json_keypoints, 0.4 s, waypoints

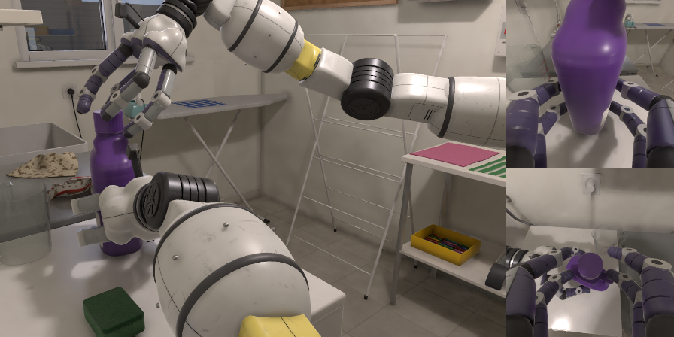R 1046 -35 1130, 37 57 -73, 84 -54 0, 78, tips 29 -52 234, 29 52 235, -29 52 235, -29 -51 234. L 1034 -12 928, 69 -62 -38, -66 -75 0, 86, tips 29 63 234, 29 -49 234, -29 -54 234, -29 57 235. Camera 583 711 1284, 21 -93 -31, -98 -22 0
{"right": {"points": [1002.3, -104.0, 1217.4, 1005.4, -8.6, 1129.7, 1087.6, -61.7, 1129.5], "thumb": [29.5, -51.8, 234.5], "index": [29.5, 51.6, 234.7], "middle": [-29.5, 52.0, 234.7], "ring": [-29.5, -51.2, 234.3]}, "left": {"points": [950.7, 62.1, 972.8, 998.4, -51.5, 927.6, 1069.1, 28.0, 927.6], "thumb": [29.4, 63.4, 234.4], "index": [29.5, -48.6, 233.8], "middle": [-29.5, -53.6, 234.1], "ring": [-29.5, 57.1, 234.5]}}

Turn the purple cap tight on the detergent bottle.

{"right": {"points": [999.4, -99.4, 1215.5, 992.4, -4.0, 1128.2, 1079.4, -48.2, 1127.4], "index": [29.5, 51.3, 234.7], "middle": [-29.5, 52.4, 234.7], "ring": [-29.5, -50.5, 234.2]}, "left": {"points": [956.2, 88.1, 974.6, 992.7, -26.5, 929.6, 1062.9, 32.6, 929.6], "thumb": [29.4, 46.6, 232.3], "index": [29.5, -22.8, 227.9], "middle": [-29.5, -24.4, 227.4], "ring": [-29.5, 25.8, 228.3]}}
